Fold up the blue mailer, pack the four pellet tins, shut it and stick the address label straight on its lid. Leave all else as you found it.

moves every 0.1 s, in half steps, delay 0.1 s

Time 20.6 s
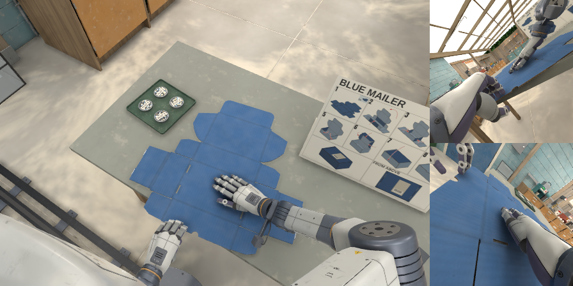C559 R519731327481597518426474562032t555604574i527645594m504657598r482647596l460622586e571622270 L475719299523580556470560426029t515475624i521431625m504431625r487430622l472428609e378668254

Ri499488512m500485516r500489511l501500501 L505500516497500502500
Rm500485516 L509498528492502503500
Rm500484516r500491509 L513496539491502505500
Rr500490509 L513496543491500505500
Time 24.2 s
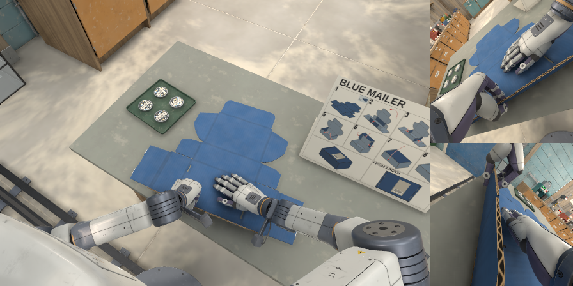C559 R520728326482597516426476563027t555604574i526640600m503651604r482642600l460623585e572619269 L484713322498600494461494408000t515466622i518453622m505452623r487451622l472449610e396673281

R542426482i501501499r500503497e535418480 L497530502r501505498
R540414486i501507493r499506495e535416470 L496532501r501505497
R541410488i500508492m500511492r499505495e531418465 L497532500
R539418487m500515488r500503497e526424462
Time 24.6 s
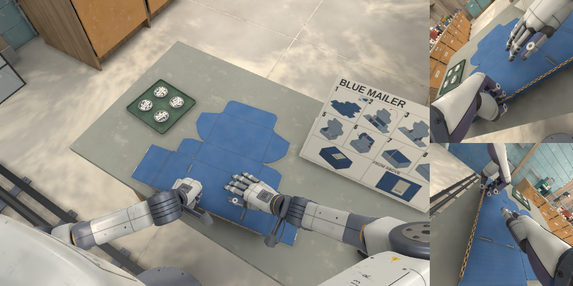C559 R528714322487598512425482564017t555604574i527638602m504633619r483642600l460623585e579605264 L485713323499600495462495408000t515467623i522455622m504453623r487454621l473451610e396673281

R535426490m500514488r500502497e520436461
R525446493m500509491r500503497e511452476
R518466496m501506494e506468485
R510484500e502486493
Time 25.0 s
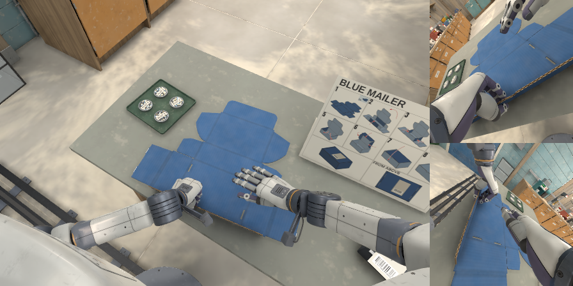C559 R535699319487598512425482564028t555604574i526643597m504650606r483644599l460623585e583592256 L485713323499600495462495408000t515468623i522456622m504454623r487454621l473451610e396673281

Rr500501498
Rr500500499
Rr500499500
Rr500499501
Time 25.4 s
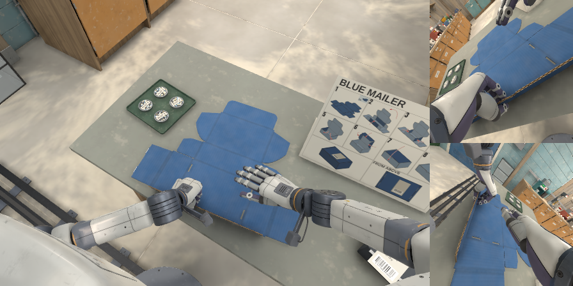C559 R536696318487598511425483564029t555604574i526643597m505653602r482646597l460623585e584589255 L485713323499600495462495408000t515468623i522456622m504454623r487454620l473451610e396673281

hold
hold
R505504506
R506504508
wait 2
